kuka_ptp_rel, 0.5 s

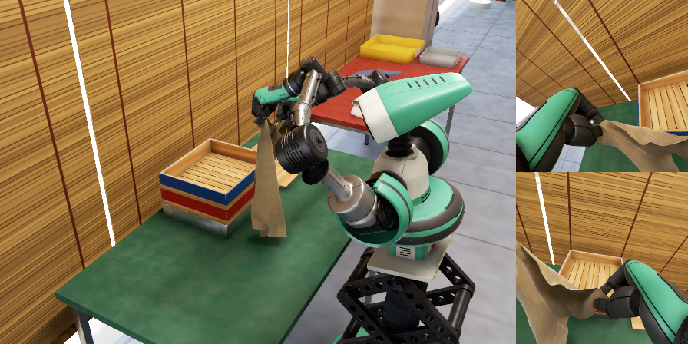R joints 121 44 -73 124 75 -86 103, 450 -21 376, 21 43 -88, 97 -23 11, 0, tips 14 39 125, 17 52 126, 7 45 63, -10 43 56, -22 42 51. L joints 159 34 -101 108 91 -100 91, 450 106 454, 25 7 -97, -86 -44 -25, 0, tips 5 -48 121, 19 -41 122, 6 -45 62, -10 -43 56, -22 -42 51. Torso joints 213. Base. Camera -245 1289 1095, 44 -74 -51, -86 -51 -1

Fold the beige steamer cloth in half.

R: PTP_REL {A1 4.14, A2 0.94, A3 1.59, A4 -4.48, A5 5.32, A6 -0.83, A7 -14.10}
L: PTP_REL {A1 -4.95, A2 7.05, A3 6.91, A4 3.18, A5 -1.73, A6 5.89, A7 -10.00}
L: GRIP(0.6)
SET_torso({t1 1.2})
